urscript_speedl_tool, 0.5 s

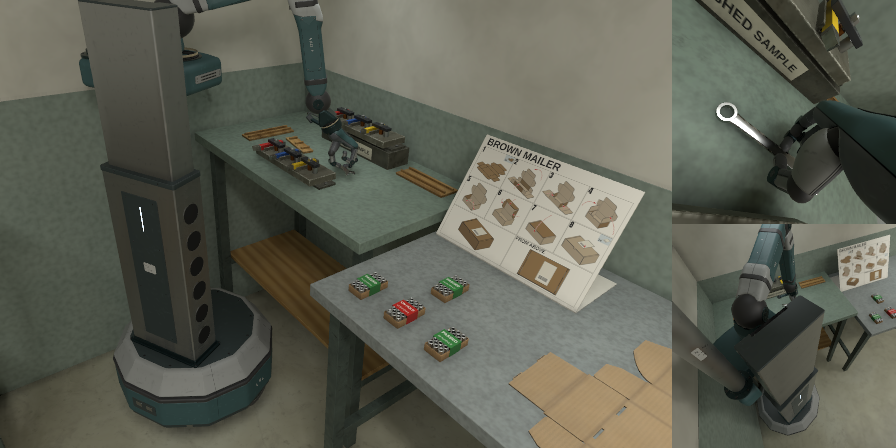R 48 676 1537, -9 97 -21, 94 15 31, 2, tips 18 34 107, 19 56 108, 6 45 63. Base. Camera 1536, 2 50 87, 100 -4 0

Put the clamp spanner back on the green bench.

speedl(in_tool([0.003, 0.000, 0.017, 0.00, 0.00, 0.00]), a=5)
rq_move(255)
set_thumb([0.000, 0.000, 0.000])
set_index([0.000, 0.000, 0.000])
set_middle([0.000, 0.000, 0.000])
set_base([0.000, 0.000, 0.000])
